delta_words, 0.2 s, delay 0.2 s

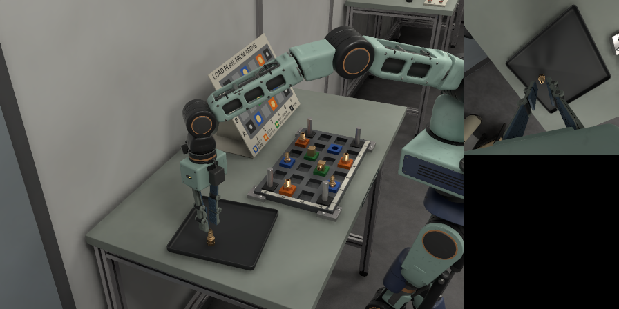R -86 788 975, 1 100 0, 67 -1 74, 24. Base. Camera 871, -2 53 85, 100 4 0

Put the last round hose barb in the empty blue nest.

R down 12 tipaway 0 B500500500
